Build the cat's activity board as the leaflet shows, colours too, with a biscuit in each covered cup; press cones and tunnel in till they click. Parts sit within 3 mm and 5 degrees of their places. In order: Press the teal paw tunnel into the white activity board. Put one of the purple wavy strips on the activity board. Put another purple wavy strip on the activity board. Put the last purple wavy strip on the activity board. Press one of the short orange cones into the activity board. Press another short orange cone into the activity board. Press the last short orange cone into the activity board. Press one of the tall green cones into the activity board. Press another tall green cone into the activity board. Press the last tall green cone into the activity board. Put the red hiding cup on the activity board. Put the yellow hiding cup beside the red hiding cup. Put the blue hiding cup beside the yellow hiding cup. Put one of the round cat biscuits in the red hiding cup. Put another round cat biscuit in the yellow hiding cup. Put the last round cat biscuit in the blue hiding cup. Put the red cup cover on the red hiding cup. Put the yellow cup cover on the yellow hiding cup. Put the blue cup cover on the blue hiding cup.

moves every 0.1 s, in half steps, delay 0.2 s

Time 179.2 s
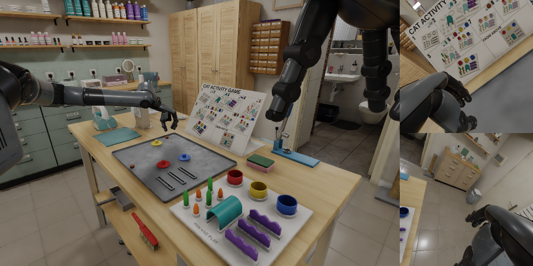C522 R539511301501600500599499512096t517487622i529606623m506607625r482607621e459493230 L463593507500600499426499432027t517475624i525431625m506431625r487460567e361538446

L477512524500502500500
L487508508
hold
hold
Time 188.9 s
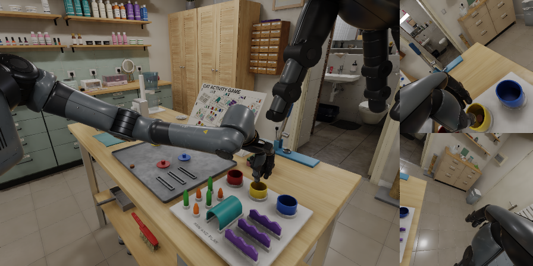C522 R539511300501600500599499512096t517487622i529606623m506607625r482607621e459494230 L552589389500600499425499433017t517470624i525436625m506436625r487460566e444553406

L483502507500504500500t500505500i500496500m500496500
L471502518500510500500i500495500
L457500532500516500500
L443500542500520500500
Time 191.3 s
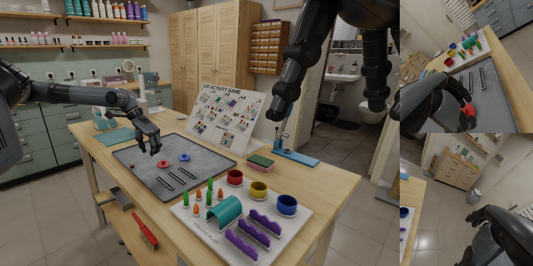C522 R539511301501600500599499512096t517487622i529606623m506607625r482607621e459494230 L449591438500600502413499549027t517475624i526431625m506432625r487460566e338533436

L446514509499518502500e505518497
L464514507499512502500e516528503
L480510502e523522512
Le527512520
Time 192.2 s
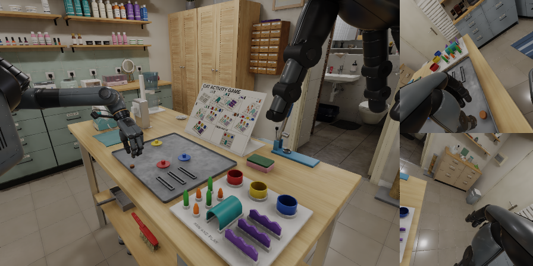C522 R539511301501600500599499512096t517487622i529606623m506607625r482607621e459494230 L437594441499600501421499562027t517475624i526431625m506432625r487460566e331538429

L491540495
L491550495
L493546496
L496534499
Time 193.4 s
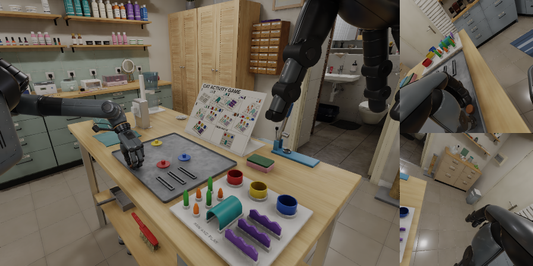C522 R539511300501600500599499512096t517487622i529606623m506607625r482607621e459494230 L436608440499600501421499562027t517475624i525432624m506431625r487460566e332541428

hold
L496502501m500499500
L494498500t500496499i500502500m500502500
Lt500494500i500504500m500505500
Li500505500
Lt500496500i500504500m500505500
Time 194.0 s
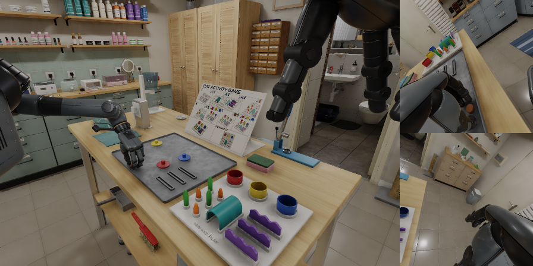C522 R540511301501600500599499512096t517487622i529606623m506607625r482607621e459494230 L436607440499600501421499562022t517472623i525433625m506433625r487460566e332541428

Lt500495500i500505500m500505500
Lt500495500i500505500m500505500
L496502499i500505500m500505500
Lt500501500i500500499m500505500
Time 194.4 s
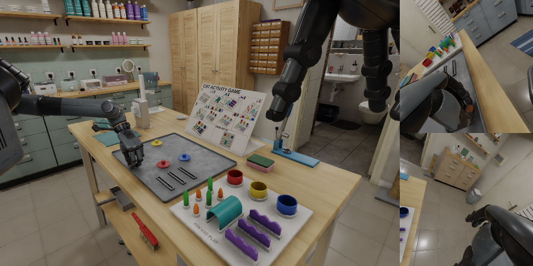C522 R539511300501600500599499512096t517487622i529606623m506607625r482607621e459494230 L436607440499600501421499562012t517467624i525438625m506439625r487460566e332541428

Lm500505500
Li500499500m500505500
Lm500505500
Lt501494499i500501500m500501499
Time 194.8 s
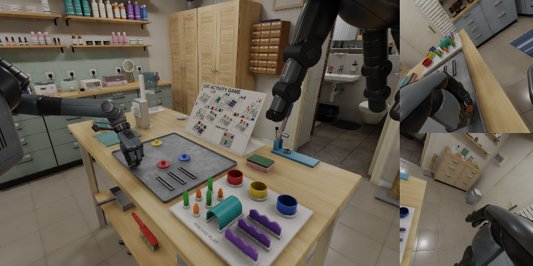C522 R539511301501600500599499512096t517487622i529606623m506607625r482607621e459494230 L435607440499600501421499562010t516469624i525438624m506445625r487460566e332541428

L497500497t501493498i500502499m500501498r500500497
L504492495500498500500i500503499m500500499
L514482490500496500500t500495499r500500497
L530478481498492499500r500499498
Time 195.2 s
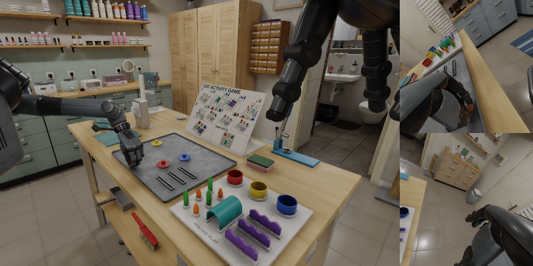C522 R539511301501600500599499512096t517487622i529606623m506607625r482607621e459494230 L436607440499600501421499561007t517465623i525437625m506447624r487460564e332541428

L548478470498488499500r500499498
L568476462500484500500i500504499
L580474457501482498500t501496499m500501499r500500499e578504556
L583474454501480498500i500505499r500500499
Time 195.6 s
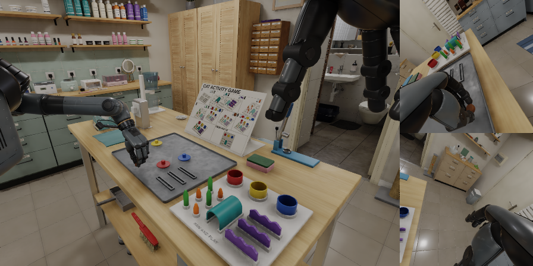C522 R539511301501600500599499512096t517487622i529606623m506607625r482607621e459494230 L447601434498600500416499554006t516465623i525437625m506447624r487459562e337542432

L584474452501480498500t501495499m500502499r500500498
L584476452501480498500t501494499
L586478453499478497500r500499498
L586478453499478497500t502493498i500505498r500499498
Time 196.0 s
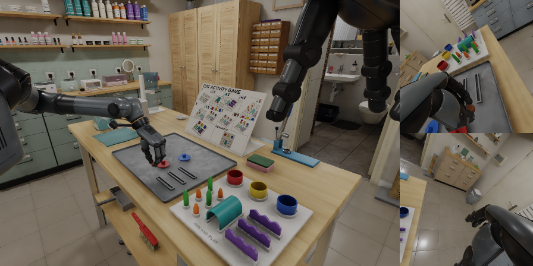C522 R539511301501600500599499512096t517487622i529606623m506607625r482607621e459493230 L466596424498600501409498541006t516465624i525437625m506448623r487459560e352543441

L585480455501480498500
L585480455501480498500
L587480456501480498500
L587482456501480498500
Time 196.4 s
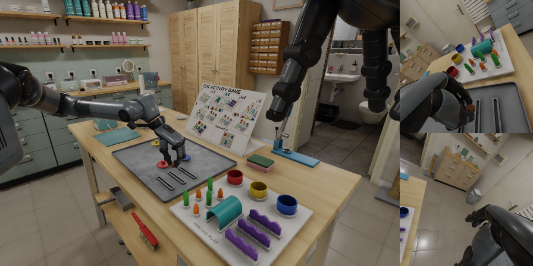C522 R539511301501600500599499512096t517487622i529606623m506607625r482607621e459493230 L486591414499600500403499525005t517464623i525437625m506448623r487458558e372548445

L588482454501480498500
L588482454501480498500
L588484454501480498500
L586486453500480500500
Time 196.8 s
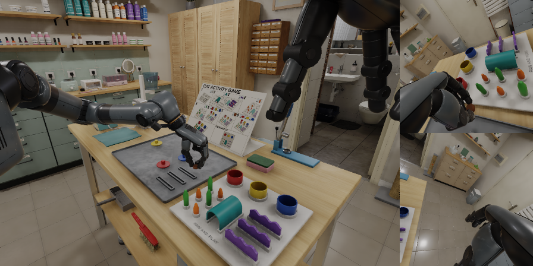C522 R539511301501600500599499512096t517487622i529606623m506607625r482607621e459493230 L507587404499600500400499510005t517464623i525437625m506448623r487458558e396555441

L586486451500480500500
L588488452501480498500
L590490452501480498500
L590490452501480498500
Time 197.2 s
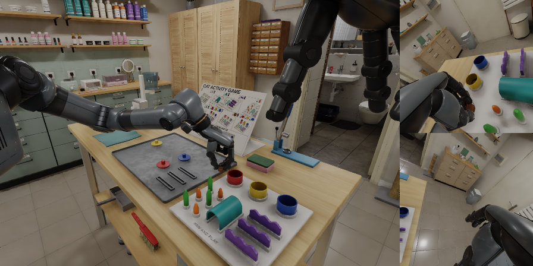C522 R539511301501600500599499512096t517487622i529606623m506607625r482607621e459493230 L526583394498600500400498494005t517464623i525437625m506448623r487458558e418558430

L588492452501480498500
L588496452501480498500
L586500451501480498500
L586508451501480498500
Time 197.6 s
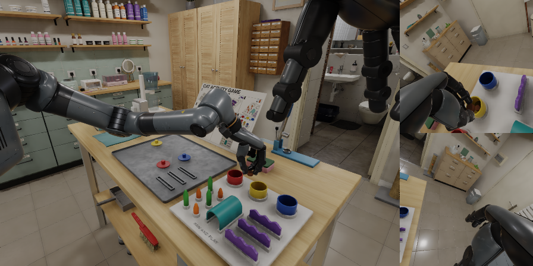C522 R540511300501600500599499512096t517487622i529606623m506607625r482607621e459493230 L547581383498600500402498479005t517464623i525437625m506448623r487458558e438554415

L579518453500480500500
L555534464500484500500
L525546475499490497500
L504544487
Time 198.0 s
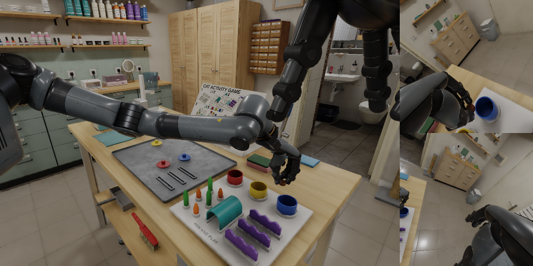C522 R540511300501600500599499512096t517487622i529606623m506607625r482607621e459493230 L565585373498600500406498465005t517464623i525437625m506448623r487458558e452545395

R492498504 L491534497
L487520502
R496500501
L489502494
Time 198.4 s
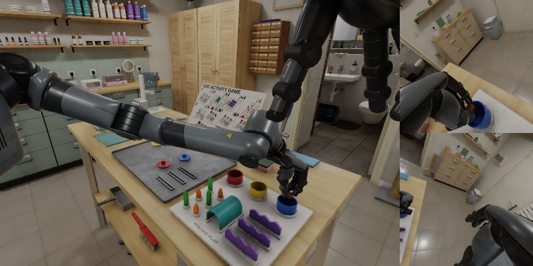C522 R539511301501600500599499512096t517487622i529606623m506607625r482607621e459493230 L566592373499600499407499463005t517464623i525437625m506448623r487458558e452546391

R497502495 L489500490
hold
hold
L489496488
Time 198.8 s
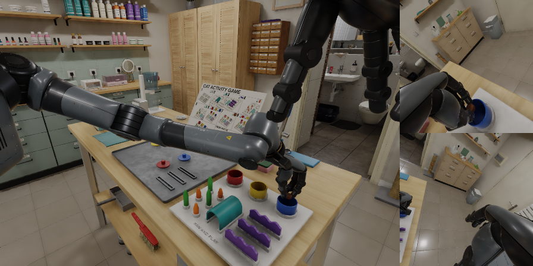C522 R540511300501600500599499512096t517487622i529606623m506607625r482607621e459494230 L566593373499600500407498463005t517464623i525437625m506448623r487458558e452546391

L490494486
hold
hold
hold
hold
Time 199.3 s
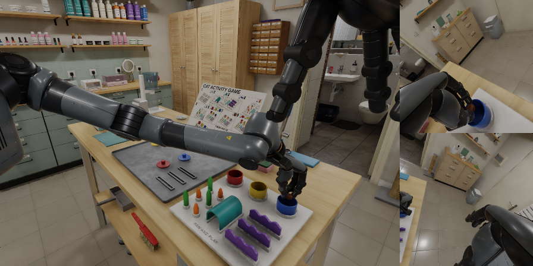C522 R540511300501600500599499512096t517487622i529606623m506607625r482607621e459494230 L566592373498600500407498463005t517464623i525437625m506448623r487458558e452546391

L489500488
L490504486
L489504488
L491500489t501496499i500505499
Lt500499500i500502500
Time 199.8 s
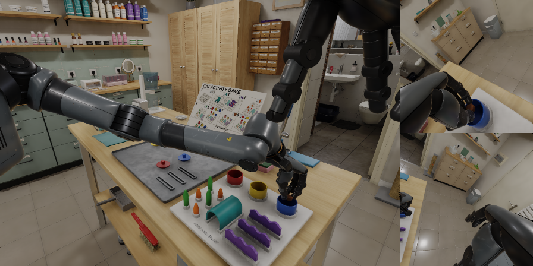C522 R539511300501600500599499512096t517487622i529606623m506607625r482607621e459494230 L567594372498600500407498463005t517464623i525437625m506448623r487458558e452546390

L489496490t500501500i500499500m500499500
Lt500501500i500499500m500498500
Lt500502500i500498500m500497500
Lt500502500i500497500m500497500
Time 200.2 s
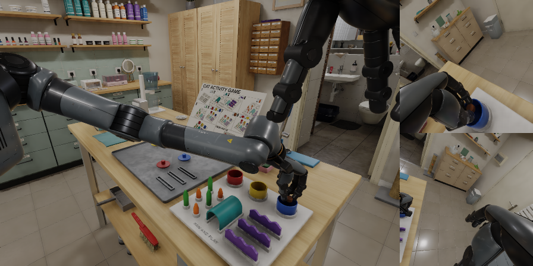C522 R539511300501600500599499512096t517487622i529606623m506607625r482607621e459494230 L567594372498600500407498462007t516466624i525436625m506448623r487458558e452547390

Lt500503500i500496500m500496501
Lt500503500i500498500m500493501r500501503
Li500501500m500493501r500501505
Li500503500m500494501r500501505
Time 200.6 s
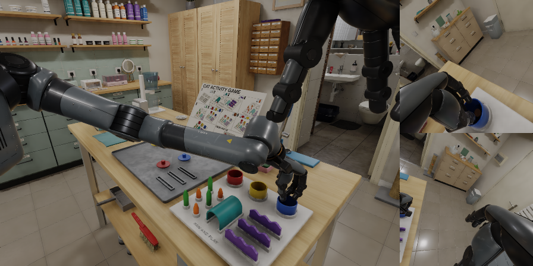C522 R539511300501600500599499512096t517487622i529606623m506607625r482607621e459494230 L567594372498600500407498462013t516468624i525432625m506444623r487458558e452547390

Li500504500r500501505
L489488488r500501504
L489478490
L491470490
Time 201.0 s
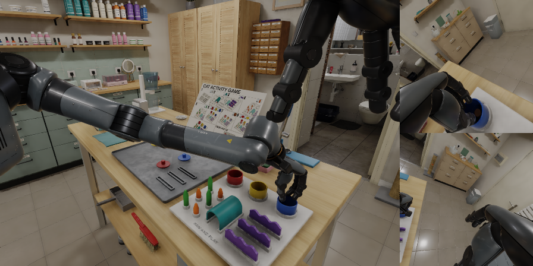C522 R539511300501600500599499512096t517487622i529606623m506607625r482607621e459494230 L567594372498600500407498462017t516469624i525435625m506437625r487459565e452546390

L491468490
L491478489
hold
hold
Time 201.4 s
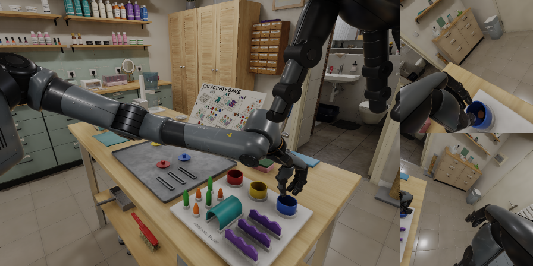C522 R539511300501600500599499512096t517487622i529606623m506607625r482607621e459494230 L567589372499600499407498462016t516470624i525436625m506437625r487460566e453545391

hold
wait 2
L489496494
hold
hold
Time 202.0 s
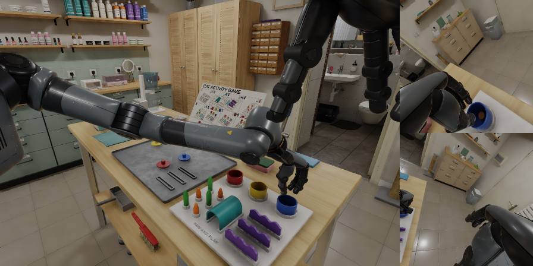C522 R539511300501600500599499512096t517487622i529606623m506607625r482607621e459494230 L567589372499600499407498463016t516470624i525436625m506437625r487460566e453545391

hold
L480500504500502500500t501504500i500496500m500496500
L468498514
L454498524t500504500e491508527
L442498533500504500500
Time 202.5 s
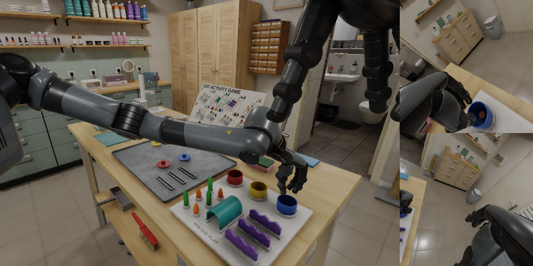C522 R540511300501600500599499512096t517487622i529606623m506607625r482607621e459494230 L565589374498600500407498463020t517471624i525435625m506435625r487460566e451548395

L427500547500504500500
R495498503 L416500556
R494500500 L413500557499504502500
L413500557499504502500
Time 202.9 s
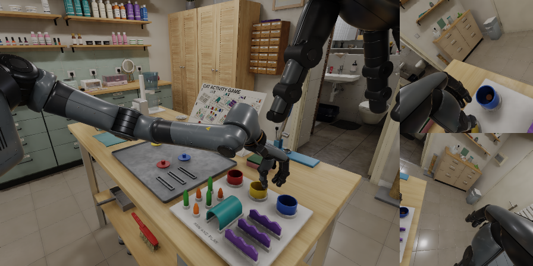C522 R540511300501600500599499512096t517487622i529606623m506607625r482607621e459494230 L552588382500600500406500465025t517474624i525432625m506433625r487460566e439556411

L412500559499504502500
L412500559499504502500e443504550
L412500559500504500500
R496500499 L412500559502504501500
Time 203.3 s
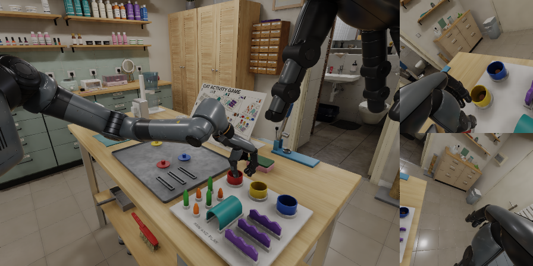C522 R539511300501600500599499512096t517487622i529606623m506607625r482607621e459494230 L534588395500600500405500468025t517474624i525432625m506433625r487460566e422560425

L413502557499504502500
L413502557499504502500
L412502559499504502500
L412502559499504502500
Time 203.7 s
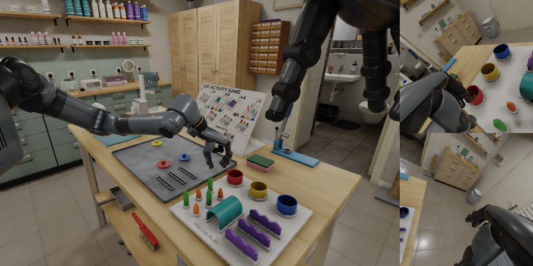C522 R539511300501600500599499512096t517487622i529606623m506607625r482607621e459494230 L515587408500600500404500471025t517474624i525432625m506433625r487460566e402560436

L412504561500504500500
L412504561500504500500
L411504556
L411504556501504503500
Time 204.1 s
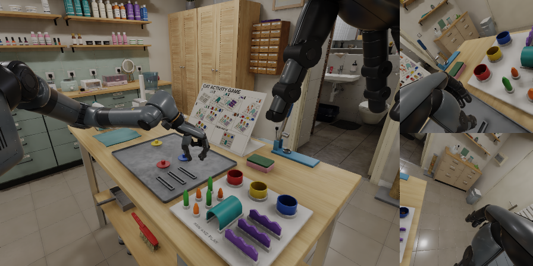C522 R539511300501600500599499512096t517487622i529606623m506607625r482607621e459494230 L497588421501600500403501474025t517474624i525432625m506433625r487460566e379554442

L413508557
L416510556500504500500
L425510546
L439510536500502500500
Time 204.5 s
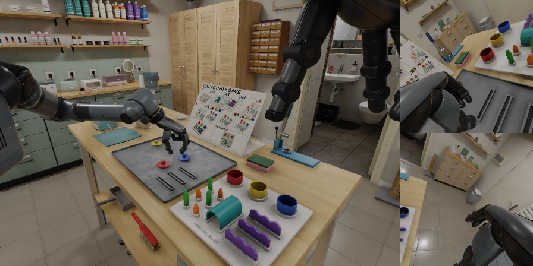C522 R539511300501600500599499512096t517487622i529606623m506607625r482607621e459494230 L478588434500600500403500477025t517474624i525432625m506433625r487460566e357549440

L456514525499502502500
L471514516499502502500
L485510508
hold
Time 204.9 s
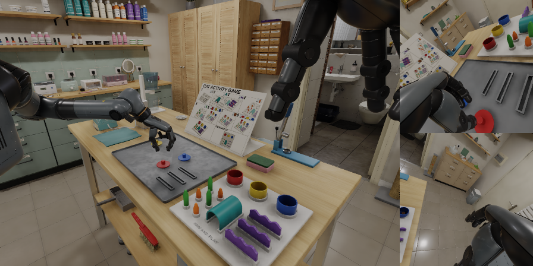C522 R539511301501600500599499512096t517487622i529606623m506607625r482607621e459494230 L467591442500600500402500479025t517474624i525432625m506433625r487460566e347547436

hold
hold
hold
hold
L497502497
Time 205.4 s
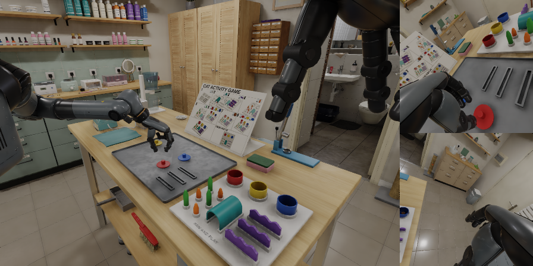C522 R539511300501600500599499512096t517487622i529606623m506607625r482607621e459494230 L466592443500600500402500479025t517474624i525432625m506433625r487460566e347547436

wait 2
L497508497500506500500
L497514495500510500500
L497522495498516499500
L499528496498520499500
L497538495500518500500
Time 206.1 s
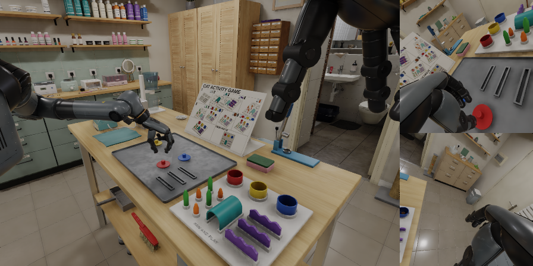C522 R539511300501600500599499512096t517487622i529606623m506607625r482607621e459494230 L466594442500600500401500484025t517474624i525432625m506433625r487460566e347546437

L497542497501514498500
L496540499
L497532497e533510513
L495518496e533506513
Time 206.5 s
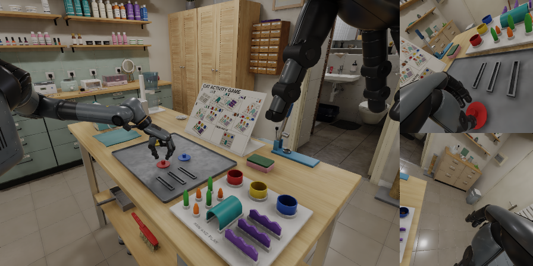C522 R539511301501600500599499512096t517487622i529606623m506607625r482607621e459494230 L467602442500600500400500497025t517474624i525432625m506433625r487460566e348547437

Le532506513
hold
Lt500496500i500504500m500503500
L496500499t500494500i499506500m500505500
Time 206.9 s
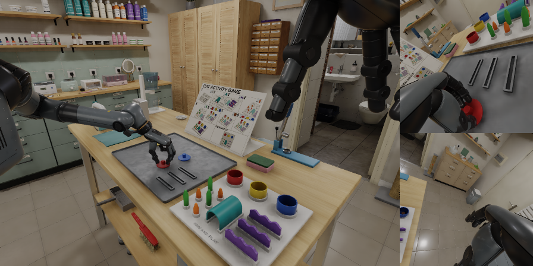C522 R539511300501600500599499512096t517487622i529606623m506607625r482607621e459494230 L467605442500600500400500497025t517474624i525432625m506433625r487460566e348546437

Lt500494500i499506500m500505500
Lt500494500i499507500m500505500
Lt500495500i499507500m500505500
Lt500495500i499507500m500505500
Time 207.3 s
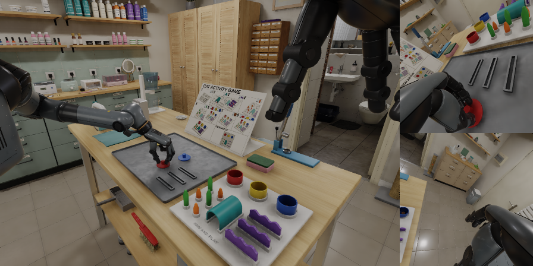C522 R539511300501600500599499512096t517487622i529606623m506607625r482607621e459494230 L467605442500600500400500497013t517468624i525439625m506438625r487460566e348546437

Lt500500499i500502499m500503500
Lt501492497i500505498m500503498r500500499
Lt502484494i499508496m500506496r500500497
Lt503478492i499510496m500508495
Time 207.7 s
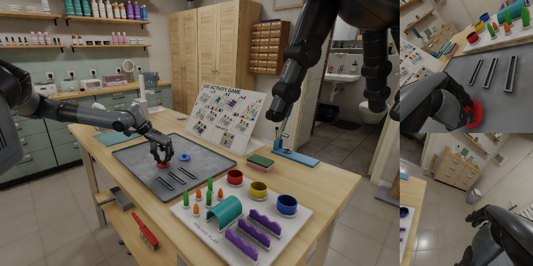C522 R539511300501600500599499512096t517487622i529606623m506607625r482607621e459494230 L467605442500600500400500497008t516467624i524443625m506441625r487460566e348546437

L496500499t502480493i499510496m500508496r500500497
L502490494500498500500r500500497
L511480491500496500500r500500497
L529474482500492500500r500500497
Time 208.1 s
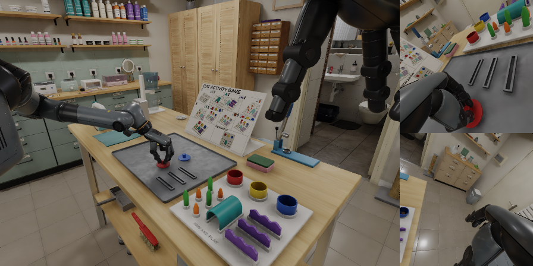C522 R539511301501600500599499512096t517487622i529606623m506607625r482607621e459494230 L467604441500600500400500496005t516464623i524443625m506441624r487460563e348546437

L549470472500488500500
L570466462500484500500r500499497
L582466456500482500500
L588466454500480500500
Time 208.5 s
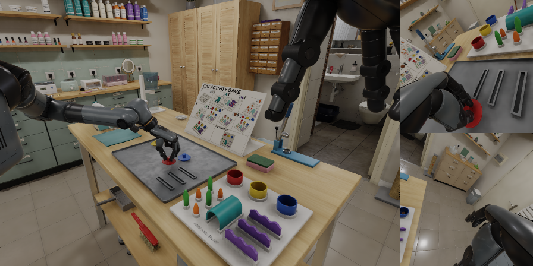C522 R539511301501600500599499512096t517487622i529606623m506607625r482607621e459494230 L478597436500600500401500487005t516464623i524443625m506441624r487460559e359550440

L588468452501480498500r500499499
L588470452501480498500
L590472452501480498500
L590472452501482498500r500499499
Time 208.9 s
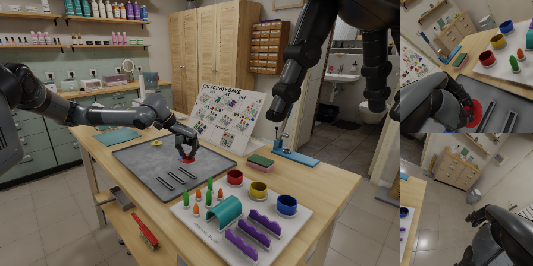C522 R539511300501600500599499512096t517487622i529606623m506607625r482607621e459494230 L498590425500600500404500472005t516464623i524443625m506441624r487458557e383557441

L590474452499482497500
L593478451499480497500
L590480452501480498500
L578486457501484498500
